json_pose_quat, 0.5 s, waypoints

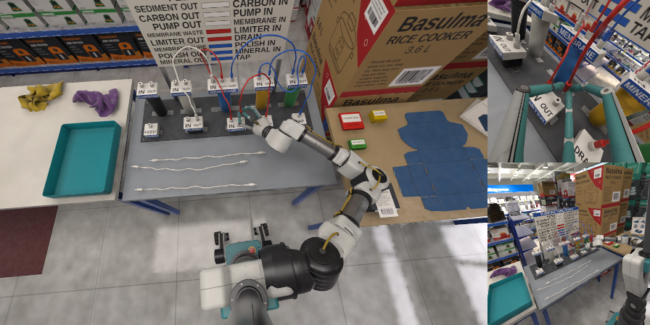R 740 -101 894, 83 41 -38, 42 -90 -4, 6, tips 0 -15 199, 4 4 197, -6 4 197. Base. Camera 156 -17 1739, 35 -5 -93, -16 -99 0
{"arm": {"position": [0.740, -0.101, 0.894], "rotation": [0.137, -0.814, -0.170, -0.539], "gripper": 0.006, "thumb": [0.000, -0.015, 0.199], "index": [0.004, 0.004, 0.197], "middle": [-0.006, 0.004, 0.197]}, "base": [0.000, 0.000, 0.000]}

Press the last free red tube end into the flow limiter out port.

{"arm": {"position": [0.747, -0.098, 0.878], "rotation": [0.124, -0.805, -0.179, -0.553], "gripper": 0.019, "thumb": [-0.001, 0.014, 0.186], "index": [0.001, -0.015, 0.192], "middle": [0.004, -0.016, 0.189]}}
